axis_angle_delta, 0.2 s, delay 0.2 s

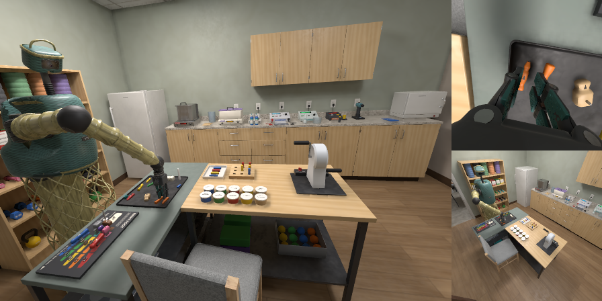R 703 -52 48, 0 0 -100, -99 15 0, 24. Base. Camera 1313 -1060 712, -16 93 -33, 99 15 -6

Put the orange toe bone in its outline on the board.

position: 0.6 -0.1 -2.4; rotation: 0.02 0.01 -1.00 1.0; gripper: 2.8
base: 0.0 0.0 0.0
